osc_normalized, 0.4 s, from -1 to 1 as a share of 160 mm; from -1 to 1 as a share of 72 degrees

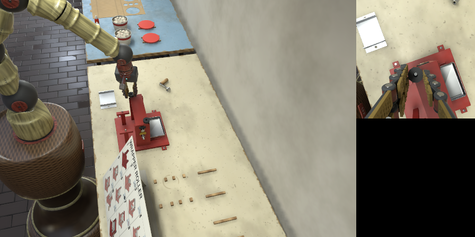R 469 90 206, 8 23 -97, 95 -31 0, 27. Base. Camera 383 -959 1176, 20 64 -74, 97 -26 4

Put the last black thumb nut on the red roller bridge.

[-0.011, 0.011, 0.000, -0.001, -0.002, -0.437, 0.74, 0.000, 0.000, 0.000]
